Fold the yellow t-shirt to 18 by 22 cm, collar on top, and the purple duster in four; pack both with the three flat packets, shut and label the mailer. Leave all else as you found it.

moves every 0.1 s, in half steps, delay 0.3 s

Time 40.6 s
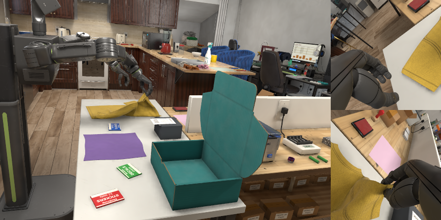C518 R479595603506598479596501528000t510548598i520549606m501551606r490542602l476544592e437529534 L436600672501600500411500455026t513480605i518442605m504441605r490441602l477439592e354534704

R478534553480482498500
R478536551480482500500
R478538551480482500500
R481542547480484500500
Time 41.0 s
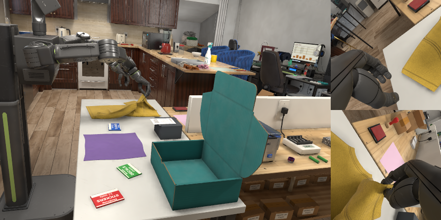C518 R476600613509594468592504539000t510548598i520549606m501550606r490542602l476544592e435533549 L436600672501600500411500455026t513480605i518442605m504441605r490441602l477439592e354534704

R481544545480484500500e475544567
R482546543482484501500e476558561 Le504504499
R482546541482484501500e473564556
R483544535482486501500e472570552
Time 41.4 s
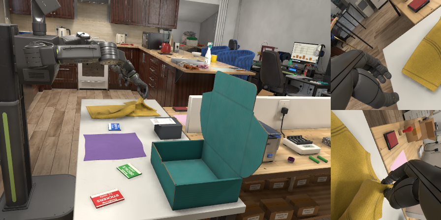C518 R473607621512590458588510546000t510548598i520549606m501550606r490542602l476544592e432538560 L436600672501600500411500455026t513480605i518442605m504441605r490441602l477439592e354534704

R486542530484488501500e470564543
R488536520487490502500e475552536
R491526515492494500500e478542528
R493516507496496501500
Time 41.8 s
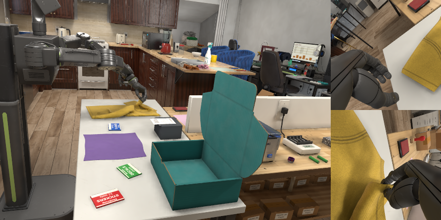C518 R470614628515585450584515552000t510548597i520549606m501551606r490542602l476544592e429546567 L436600672501600500411500455026t513480605i518442605m504441605r490441602l477439592e354534704

R498508502498498500500
hold
hold
R498498498
